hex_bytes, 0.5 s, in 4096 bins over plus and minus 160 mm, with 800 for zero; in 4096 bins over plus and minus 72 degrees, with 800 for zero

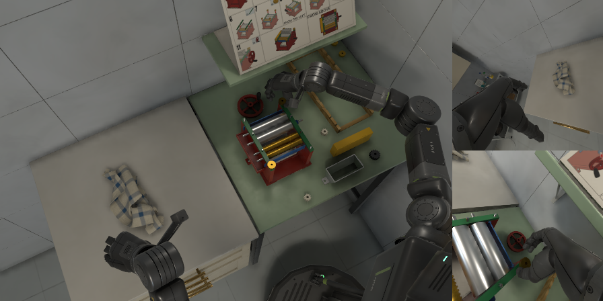R 139 1179 727, 0 100 0, -83 0 56, 41, tips 16 15 125, 24 71 125, 7 71 125, -10 40 66, -22 38 59. L -232 942 172, 0 100 0, 89 0 -45, 96, tips 15 12 123, 21 -106 124, 4 -106 125, -13 -107 122, -28 -104 102. Base. Camera 1329, -3 91 42, 100 3 0

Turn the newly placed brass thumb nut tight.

8238C0801800800800ADB7EA8697F48008008008008008008008008008008008008058017FF8008008000008008008008008008008008008008008008008008008007FD802800
